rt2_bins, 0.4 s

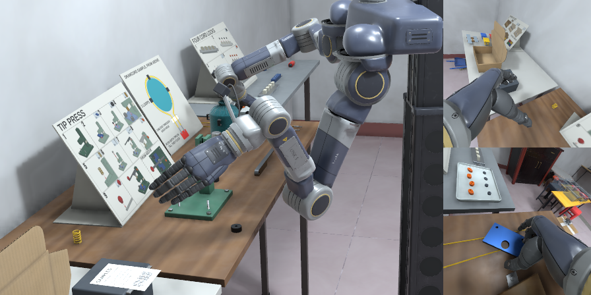R 391 -556 20, 16 -19 -97, -80 -61 -1, 56, tips 15 -1 124, 15 96 125, 6 44 74, -10 40 65, -21 39 59. L 490 411 211, 72 -33 -61, -42 -91 0, 96, tips 15 12 123, 21 -106 124, 4 -106 125, -13 -107 122, -28 -104 102. Base. Camera 257 1651 714, 10 -94 -33, -99 -8 -6

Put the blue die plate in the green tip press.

0 127 127 129 128 128 128 110 128 129 128 128 127 128 128 128 128 128 128 128 128 128 128 128 128 128 128 128 128 0 128 128 128 128 128 128 128 128 128 128 128 128 128 128 128 128 128 128
